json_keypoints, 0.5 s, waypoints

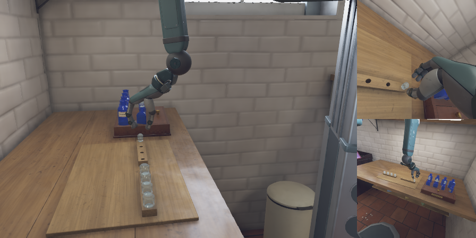R 520 10 879, 5 0 -100, 100 -1 5, 31, tips 15 24 124, 24 70 125, 6 70 125. Camera 145 840 1159, 28 -92 -28, -96 -29 0
{"arm": {"points": [513.8, 10.2, 998.8, 494.7, 10.2, 877.6, 545.4, 9.7, 880.3], "thumb": [15.1, 23.9, 124.2], "index": [23.9, 69.6, 125.3], "middle": [6.4, 69.8, 125.3]}}

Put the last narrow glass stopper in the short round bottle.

{"arm": {"points": [514.5, 16.1, 958.6, 495.3, 16.0, 837.4, 546.2, 16.1, 840.1], "thumb": [15.2, 23.8, 124.2], "index": [23.6, 68.8, 125.2]}}
